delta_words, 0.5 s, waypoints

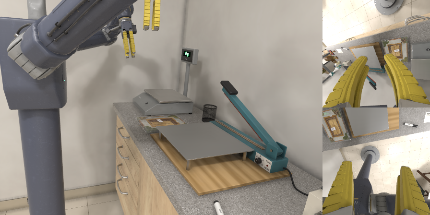R -37 -18 807, 0 100 0, 9 0 -100, 110. L -146 96 1177, 23 91 -35, -14 39 91, 43. Camera 479, 2 29 96, 100 -7 0

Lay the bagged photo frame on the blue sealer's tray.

R tipaway 0 L right 5 down 48 away 63 tipnear 18 ccw 5 tipright 10 close 1
